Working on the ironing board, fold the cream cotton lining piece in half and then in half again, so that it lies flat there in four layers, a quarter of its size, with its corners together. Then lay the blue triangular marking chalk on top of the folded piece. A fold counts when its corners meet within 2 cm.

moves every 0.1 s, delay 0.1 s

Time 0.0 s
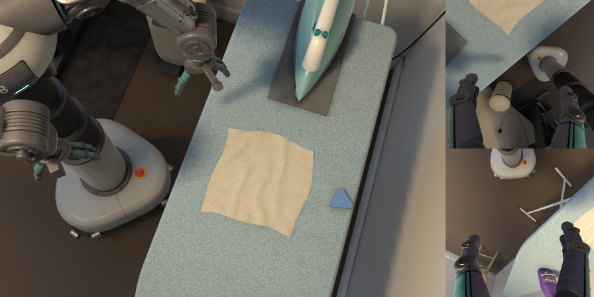C571 R436683306500600500590500544083t500450596i508549597m492549597e384618307 L491694351500600500410500456083t500550596i508451597m492451597e455609354

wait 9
L500501499500501500500
L502506491500504500500t500496500i500504500m500504500
L504513482500509500500t500493500i500507500m500507500
L506520473500514500500t500490497i500510497m500510497
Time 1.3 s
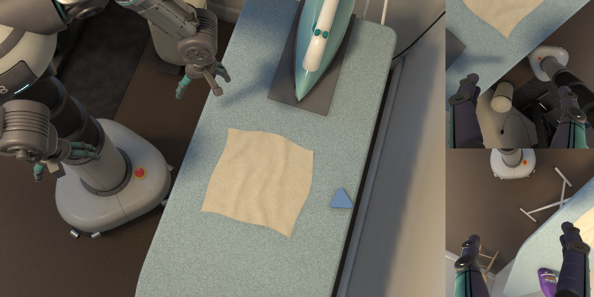C571 R436683306500600500590500544083t500450596i508549597m492549597e385618306 L492696348500600500408500461083t500548596i508453597m492453597e456609353

L508525466500517500500t500489493i500510493m500510493
L509528462500519500500t500491492i500511491m500511491
L509530461500521500500t500492491i500510491m500510491
L508533463499522500500t500492493i500510493m500510493
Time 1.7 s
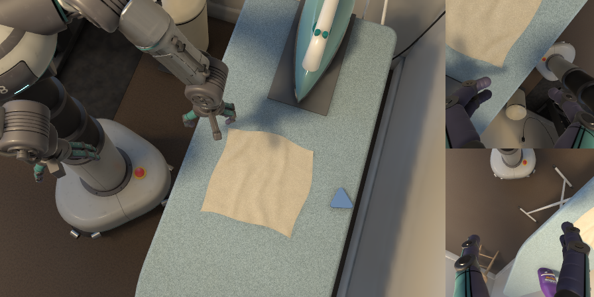C571 R436683306500600500590500544083t500450596i508549597m492549597e385618306 L495708333500600501401500487055t500534589i508468590m492468590e464618344

L507536468499521500500t500490496i500510496m500510496
L505537479500520500500t500491498i500503498m500503498
L502536489500518500500t500493500i500503500m500503500
L501529496499514500500t500496500i500501500m500501500
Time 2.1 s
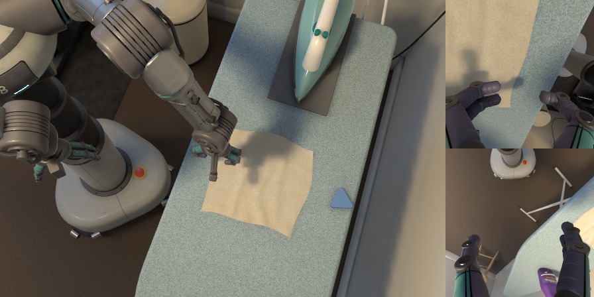C571 R436683306500600500590500544083t500450596i508549597m492549597e385618306 L497724321500600501402500519036t500524584i508477585m492477585e471632336

L500521500499510500500t500492497i500506498m500506498
L500511501500505499500t500501500i500502500m500502500
L500503500t500501500i500502500m500502500
L500500500500500500500t500496498i500507498m500507498
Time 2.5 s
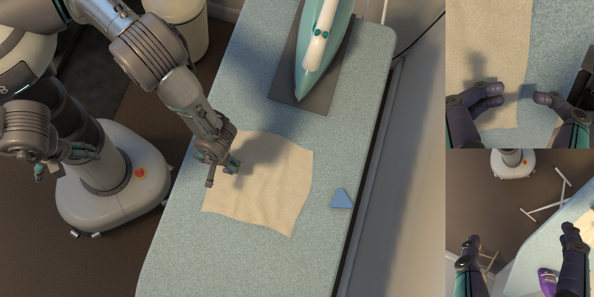C571 R436683306500600500590500544083t500450596i508549597m492549597e385618306 L498732320500600500405500531028t500519583i508480584m492480584e475640334

Lt500501501i500500501m500500501
L500500501t500502501i500498501m500498501
L500505501
L500511501
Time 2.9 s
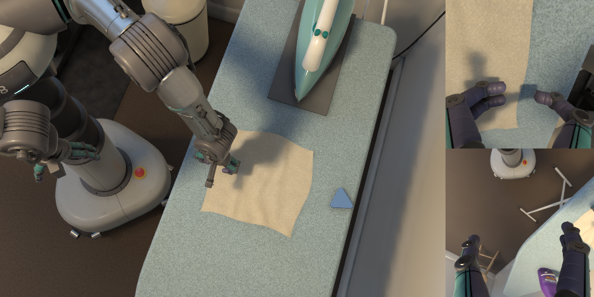C571 R436683306500600500590500544083t500450596i508549597m492549597e385618306 L498732320500600500405500531028t500520584i508481585m492481585e475640334

L500514501500501500500
L500514501
L500512500
L500509500
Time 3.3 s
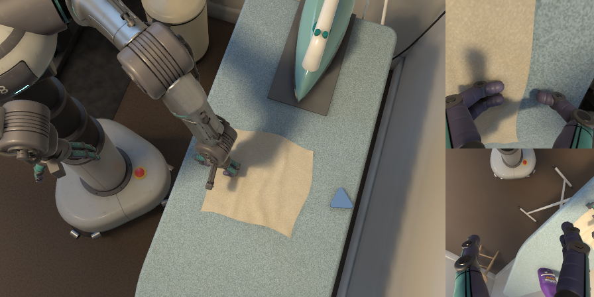C571 R436683306500600500590500544083t500450596i508549597m492549597e385618306 L498738320500600500405500532030t500521584i508480585m492480585e477645334

hold
hold
hold
Lt500495501i500502502m500502502
L500502500t500494501i500504502m500504502
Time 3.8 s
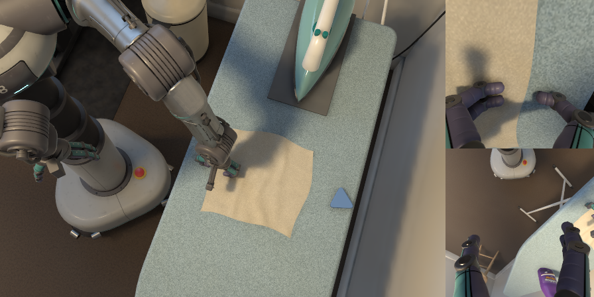C571 R436683306500600500590500544083t500450596i508549597m492549597e385618306 L498739320500600500405500532030t500521583i508480583m492480583e477646334

Li500504501m500504501
L499502501i500504501m500504501
L498502501i500504501m500504501
Lt500499500i500504501m500504501
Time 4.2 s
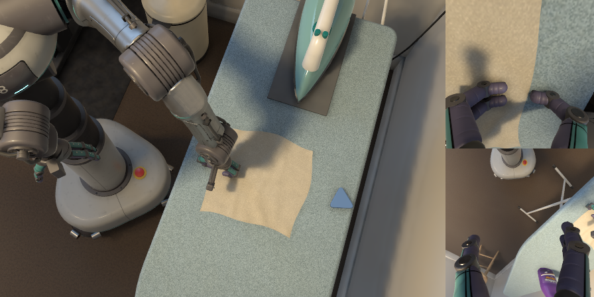C571 R436683306500600500590500544083t500450596i508549597m492549597e385618306 L498739320500600500405500532021t500515584i508484584m492484584e477646334

Lt500498500i500504501m500504501
Li500504501m500504501
Lt500497501i500504501m500504501
Li500504501m500504501
Lt500497501i500504501m500504501
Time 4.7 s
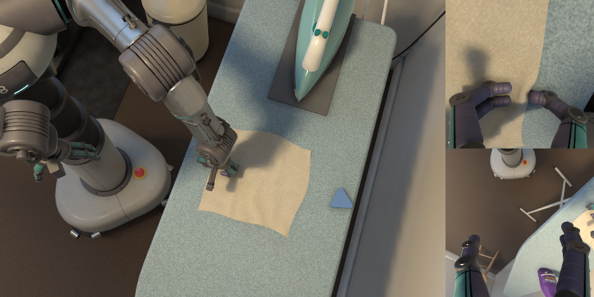C571 R436683306500600500590500544083t500450596i508549597m492549597e385618306 L498739320500600500405501532014t500513584i508488584m492488584e477646334

Lt500497500i500504501m500504501
Lt500497500i500505501m500505501
Lt500497500
Lt500496500i500505500m500505500
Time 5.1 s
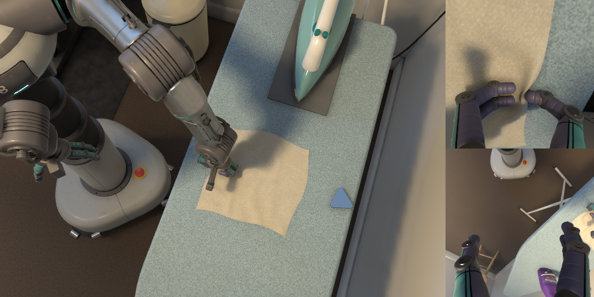C571 R436683306500600500590500544083t500450596i508549597m492549597e385618306 L498739320500600500405500532007t500510584i508492584m492491584e477646334

L498502501i500505500m500505500
L494499503t500496500
L489497504t500496500i500504501m500504501
L483497505t500496500i500504501m500505501
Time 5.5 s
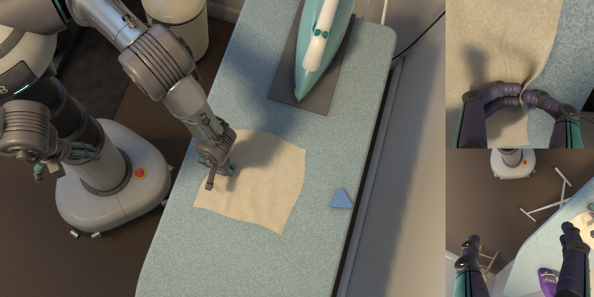C571 R436683306500600500590500544083t500450596i508549597m492549597e385618306 L497739321500600500405500532000t500506584i508496584m492496584e477646334

L479497506t500495500i500505500m500505500
L481496506t500497499i500504499
L485495505t500495496i500504497m500504497
L491496503t500492493i500507495m500507495
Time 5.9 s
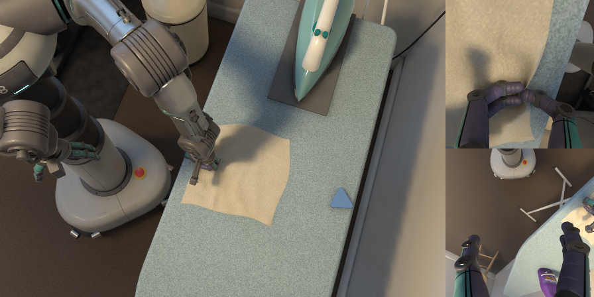C571 R436683306500600500590500544083t500450596i508549597m492549597e385618306 L489738323500600500405500532000t500505586i508498587m492498587e475642333

Lt500490492i500509494m500508494
hold
hold
hold
L501495500502500507500
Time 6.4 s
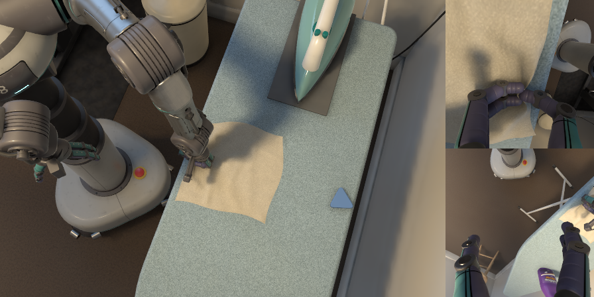C571 R436683306500600500590500544083t500450596i508549597m492549597e385618306 L487737324500600500405500532000t500505585i508498586m492498586e474640334

L503490499503500515500
L505490499504500517500
L507493499504500517500
L508495498504500517500
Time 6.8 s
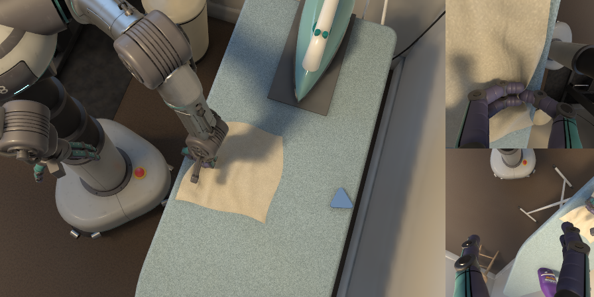C571 R436683306500600500590500544083t500450596i508549597m492549597e385618306 L488734324483598504407482531000t500505585i508498586m492498586e477641336

L508496498504501517500
L509497498503501517500
L511497498502500517500
L515497497499499517500
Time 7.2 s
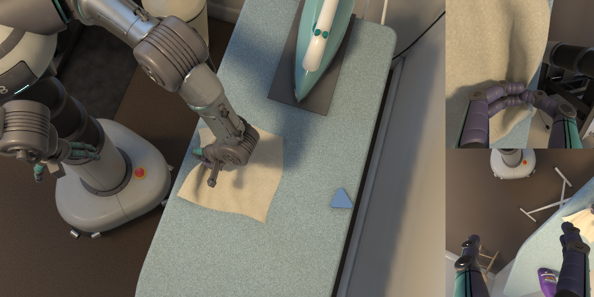C571 R436683306500600500590500544083t500450596i508549597m492549597e385618306 L491732323458590510415457530000t500505585i508498586m492498586e483648338

L520497495495499515500
L525498494490498509500
L528499494487497503500
L528499494486496496500
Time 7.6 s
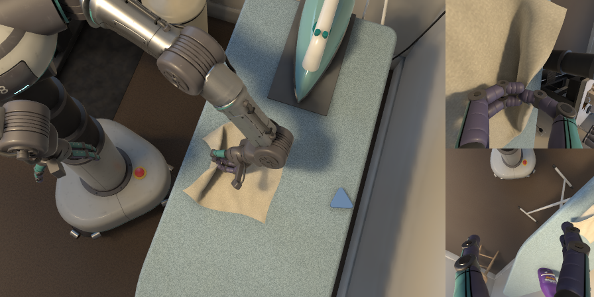C571 R436683306500600500590500544083t500450596i508549597m492549597e385618306 L500731320440580503425442532000t500505585i508499586m492498586e489662343

L526499494487496490500
L524501494489497487500
L524503494490498486500
L523506495492498485500
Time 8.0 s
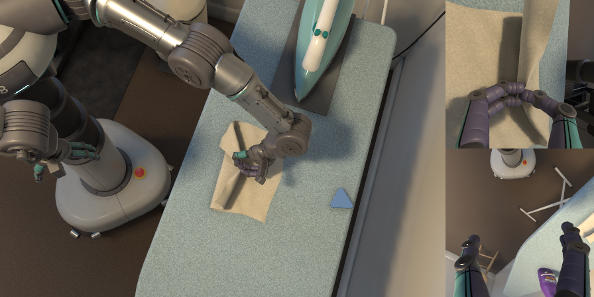C571 R436683306500600500590500544083t500450596i508549597m492549597e385618306 L512731317450585485418458538000t500505585i508499586m492498586e492666348

L521508495494497485500
L517508496495498486500
L513508497496499489500
L507504498498499494500
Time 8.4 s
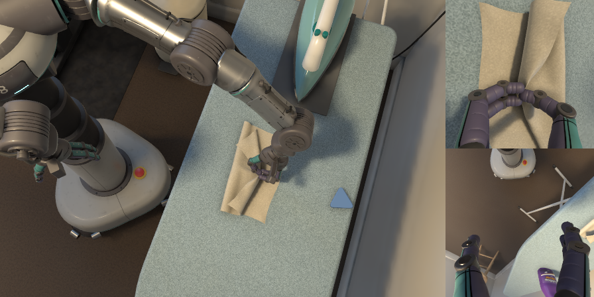C571 R436683306500600500590500544083t500450596i508549597m492549597e385618306 L521734315470592474410481539000t500505585i508499586m492498586e492666349

hold
L500500500
hold
hold
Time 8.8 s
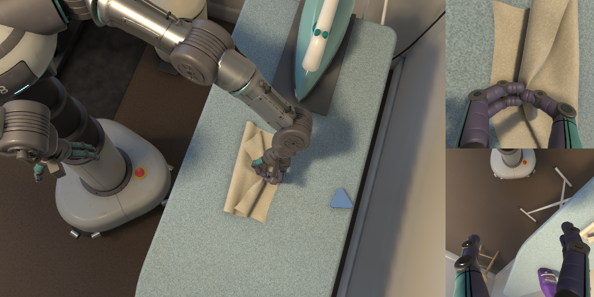C571 R436683306500600500590500544083t500450596i508549597m492549597e385618306 L523735314475593472409487538000t500505585i508499586m492498586e492666349

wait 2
Lt500493494i500505496m500505496
Lt500503498i500494499m500495499
Lt500513500i500484500m500484500
Lt500516500i500482500m500483500
Lt500513501i500486500m500485500
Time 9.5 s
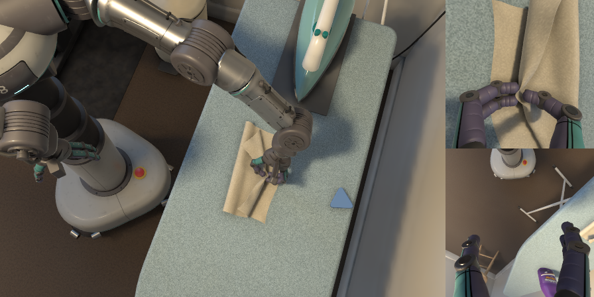C571 R436683306500600500590500544083t500450596i508549597m492549597e385618306 L523736314475593472409487538010t500512585i508490585m492490585e492666349

Lt500507500m500492500
Lm500497500
hold
Lt500500499
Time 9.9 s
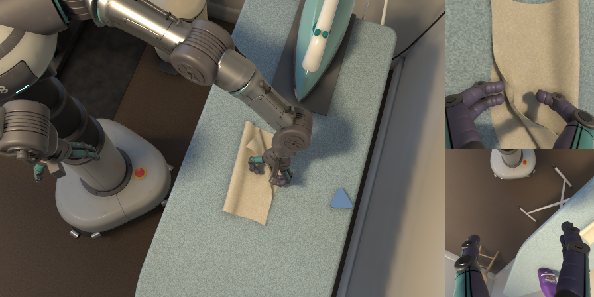C571 R436683306500600500590500544083t500450596i508549597m492549597e385618306 L523736314475593472409487538030t500521585i508480585m492480585e492666349

hold
L500499500
hold
hold
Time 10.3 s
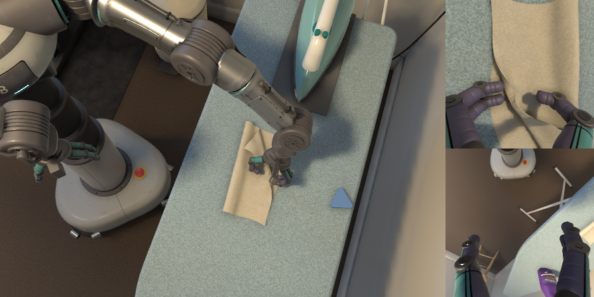C571 R436683306500600500590500544083t500450596i508549597m492549597e385618306 L523735314475593472409487538030t500521584i508480585m492480585e492666349

hold
L503499499500500498500
L509498497500499493500
L516494495501499488500
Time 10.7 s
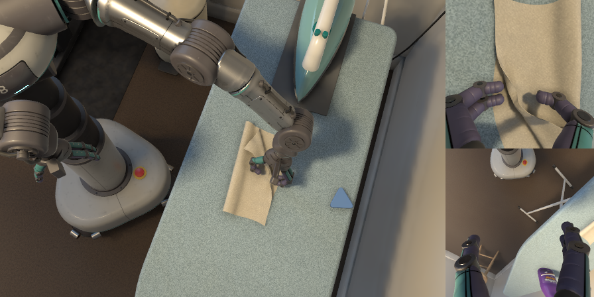C571 R436683306500600500590500544083t500450596i508549597m492549597e385618306 L524735314478593472408489538030t500521584i508480585m492480585e492667349

L521488494503499484500
L515485501506509483500
L504487515510525485500
L496490525512536489500
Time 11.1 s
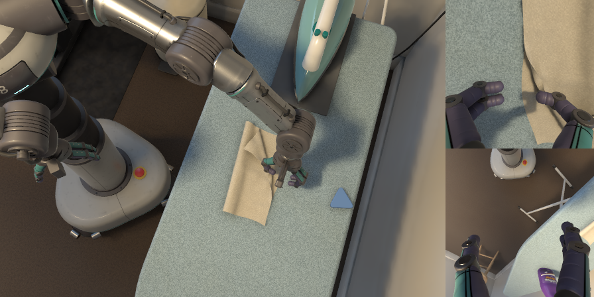C571 R436683306500600500590500544083t500450596i508549597m492549597e385618306 L531730314497598479412508548030t500521584i508480585m492480585e491661347

L491494529512541493500
L488497530510543496500
L487500531509544498500
L488503530506542499500
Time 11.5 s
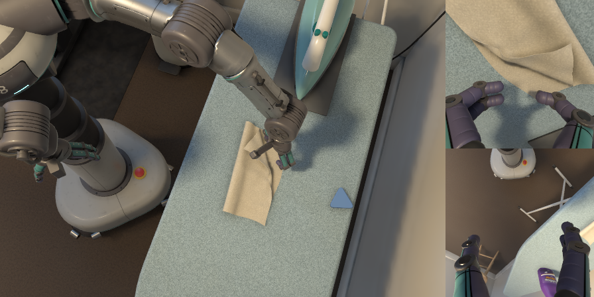C571 R436683306500600500590500544083t500450596i508549597m492549597e385618306 L528728327500600496459504591030t500521584i508480585m492480585e491650349

L489506528503540500500
L490507524501534500500
L492506519500527500500
L495503512500517500500
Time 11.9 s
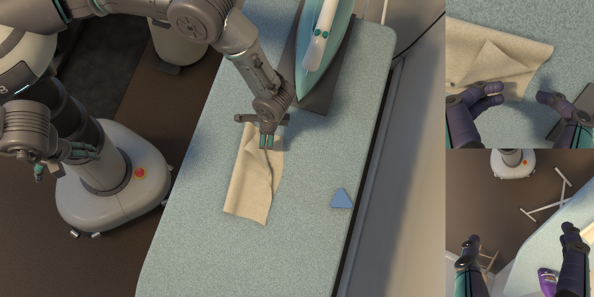C571 R436683306500600500590500544083t500450596i508549597m492549597e385618306 L523731339500600500514500599030t500521584i508480585m492480585e493645356

hold
hold
L499500499
L494500493502494500500
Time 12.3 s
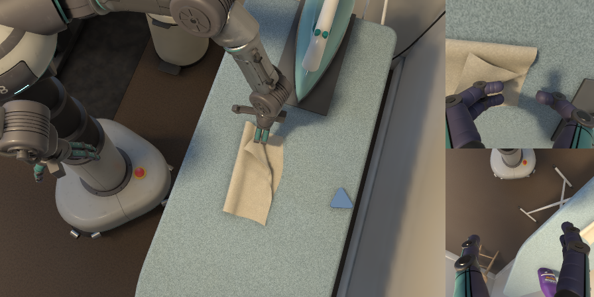C571 R436683306500600500590500544083t500450596i508549597m492549597e385618306 L523731341500600500524500597030t500521584i508480585m492480585e494644359

L488499486504488501500
L484498480505483501500
L481498477505480500500
L480500477506480500500e480501468
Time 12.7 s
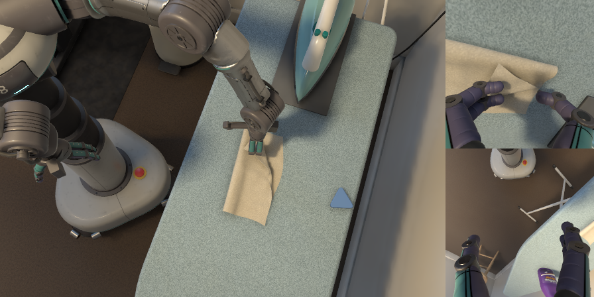C571 R436683306500600500590500544083t500450596i508549597m492549597e385618306 L517731334499600506504494600030t500521584i508480585m492480585e491643351

L481503479506481500500
L488508487504485500500
L497513496503490500500
L505512503
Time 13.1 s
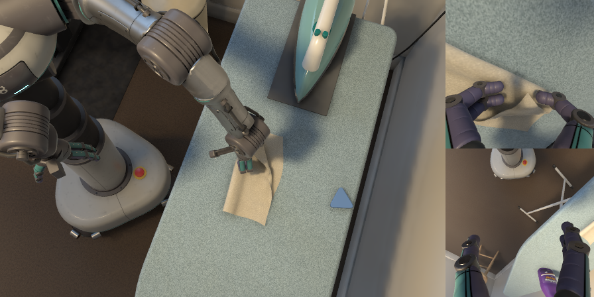C571 R436683306500600500590500544083t500450596i508549597m492549597e385618306 L510734327497599513479487597030t500521584i508480585m492480585e483646340

L511507506500499500500
L515503509497500499500
L518501512494500498500
L522501514493500498500
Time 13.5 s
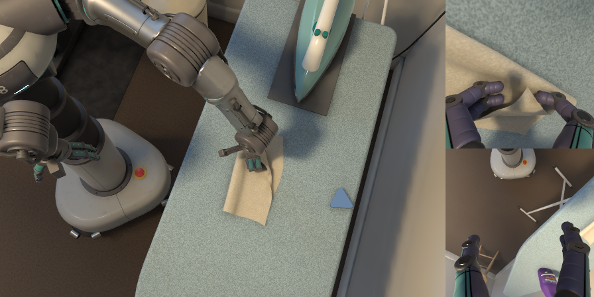C571 R436683306500600500590500544083t500450596i508549597m492549597e385618306 L516737330497599511476489596030t500521584i508480585m492480585e486650341

L524501515494500498500
L524500516495500498500
L524499516496500499500
L523499515497500499500
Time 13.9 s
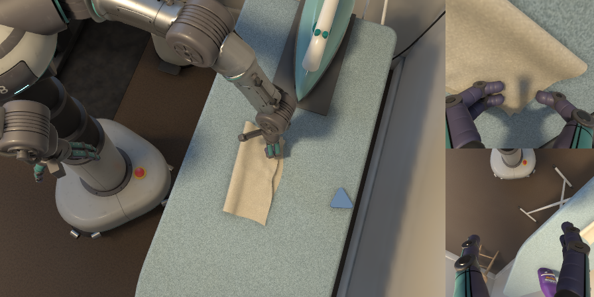C571 R436683306500600500590500544083t500450596i508549597m492549597e385618306 L526737336500600502476498597030t500521584i508480585m492480585e492652350

L520497512499501499500
L514489508500503500500
L506482505500507500500
L493482502500513500500
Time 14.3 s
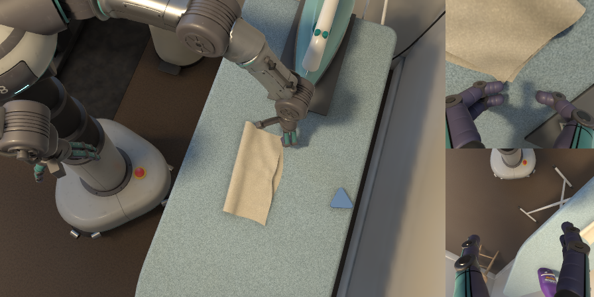C571 R436683306500600500590500544083t500450596i508549597m492549597e385618306 L534734341500600500479500598030t500521584i508480585m492480585e495654356

L483487499500519500500
L479495497500521500500
L479501498500520500500
L483504499500518500500
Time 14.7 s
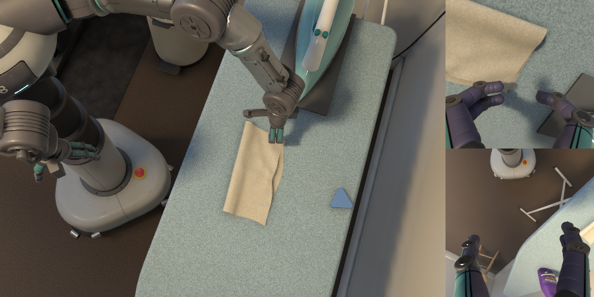C571 R436683306500600500590500544083t500450596i508549597m492549597e385618306 L527730340500600500507500600030t500521584i508480585m492480585e494646357

L488506499500514500500
L494504499500508500500
L498501500
hold
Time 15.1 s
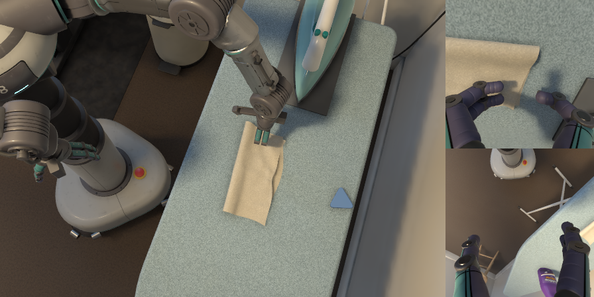C571 R436683306500600500590500544083t500450596i508549597m492549597e385618306 L523732340500600500525500597030t500521584i508480585m492480585e494644357

hold
L500506500
L500512500499500500500
L500513500498500500500
L499513501
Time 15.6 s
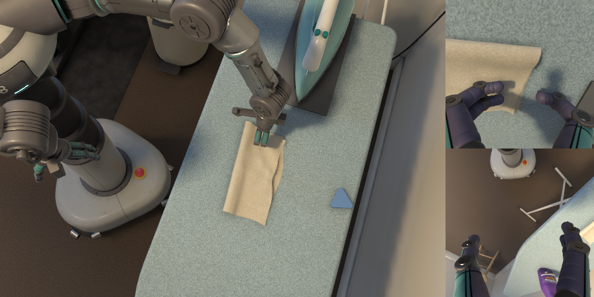C571 R436683306500600500590500544083t500450596i508549597m492549597e385618306 L523734340500600499525501597030t500521584i508480585m492480585e494646357

L500511501
L500508500
L499504500499500501500
hold
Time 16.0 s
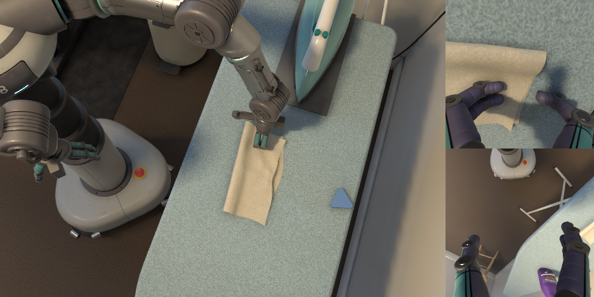C571 R436683306500600500590500544083t500450596i508549597m492549597e385618306 L523739340500600498524502597030t500521584i508480584m492481584e495650357

Lm500499501
Lt500500501
Lt500498501i500501501m500501501
L500502499t500495501i500504501m500505501
L499502498t500495500
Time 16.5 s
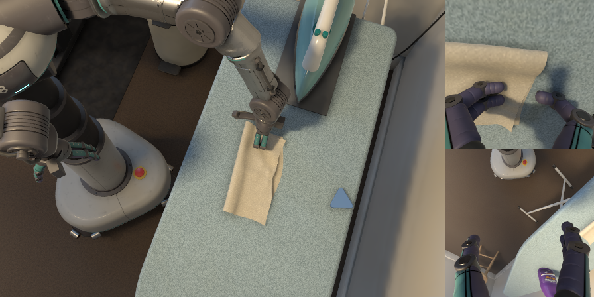C571 R436683306500600500590500544083t500450596i508549597m492549597e385618306 L523739340499600497524503597028t500520584i508480584m492481584e496651358

L499502497i500505500m500505500
L499502497t500498500i500505500m500505500
L499501498t500498501i500504501m500504501
L499501498t500498501i500504501m500504501
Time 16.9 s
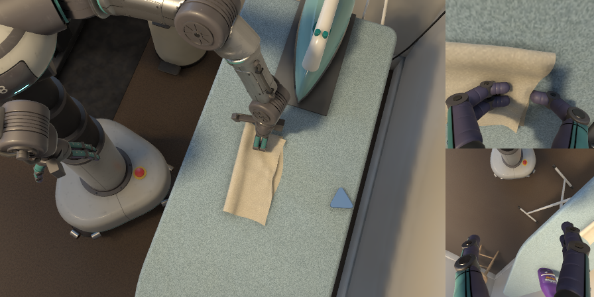C571 R436683306500600500590500544083t500450596i508549597m492549597e385618306 L522739339499600497524503597018t500516583i508486584m492487584e495651357

L499502497t500497501i500504501m500504501
L499502497t500496500i500504500m500505500
L499502498i500504501m500504501
L499502498t500496500i500504501m500504501
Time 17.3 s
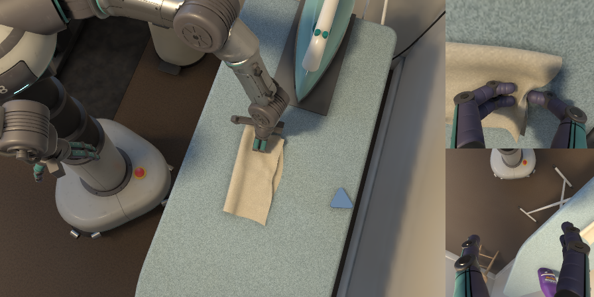C571 R436683306500600500590500544083t500450596i508549597m492549597e385618306 L522739337499600497524503597010t500512584i508491584m492492584e495651356

L499501498i500504501m500504501
L499501498t500496500i500504501m500504501
Lt500496500i500504501m500504501
L499502499t500495500i500504501m500504501
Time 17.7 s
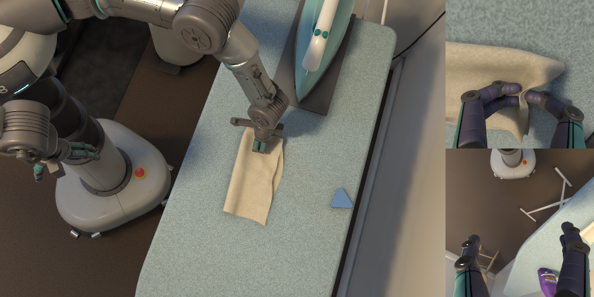C571 R436683306500600500590500544083t500450596i508549597m492549597e385618306 L522739336499600497524503597003t500510584i508495584m492496584e495651355

Lt500500499i500505501m500505501
L500501500t500500499i500505500m500505500
L500496500t500497498i500501499m500501499
L500490501t500493497i500502498m500502498
